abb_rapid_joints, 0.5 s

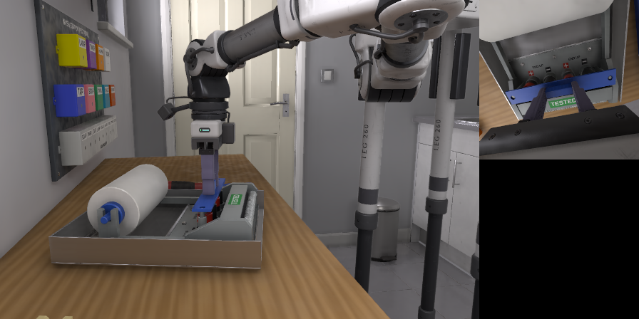R joints -52 105 92 132 80 79 -47, 585 -88 99, 0 0 -100, -52 -85 0, 48. Torso joints 676. Base. Camera 861 565 278, -45 -87 -19, -89 46 -1
MoveAbsJ [-52.0,104.9,92.1,132.1,80.1,78.6,-47.4], vmax, fine, tool0;
g_MoveTo 47.5;
Set_torso [675.8];
Set_base [0.0,0.0,0.0];

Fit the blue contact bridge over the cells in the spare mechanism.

MoveAbsJ [-51.3,103.4,95.1,131.8,82.7,77.1,-47.8], vmax, fine, tool0;
g_MoveTo 37.5;
